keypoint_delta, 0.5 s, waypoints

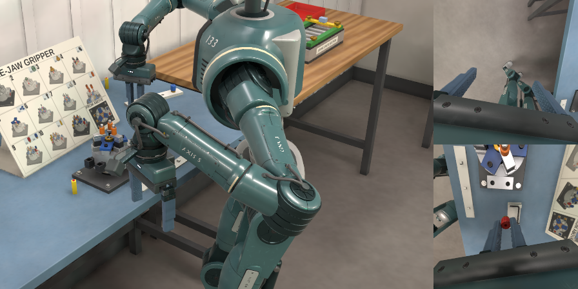R -212 780 1645, 0 100 1, -95 -1 31, 18. L -107 707 1012, 1 100 0, -58 0 82, 110. Base. Camera 945, 1 48 88, 100 -3 0

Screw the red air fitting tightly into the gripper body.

R492534425494499501504499500 L501500499499499503497501501 B499500500
